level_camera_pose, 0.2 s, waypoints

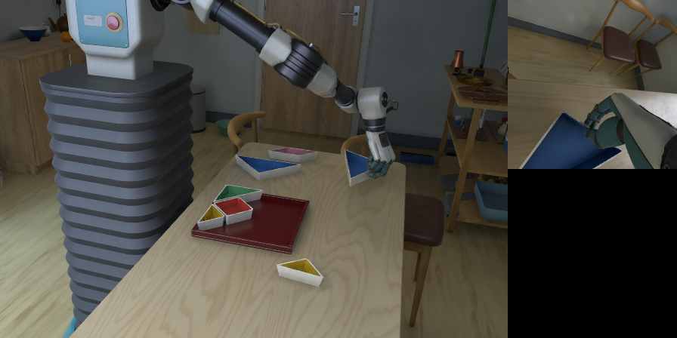R 376 589 1330, -25 92 30, 59 39 -71, 0, tips 16 39 124, 23 52 124, 9 53 125, -10 40 59, -21 40 54. Base. Camera 1413, 1 41 91, 100 -3 0
R594647582475592530559539429000t500500500i500500500m500500500r500500500l500500500 B500500500

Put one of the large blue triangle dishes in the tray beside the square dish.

R587643591466592521578540452000t502525489i498492496m496487493r500501498l500501499
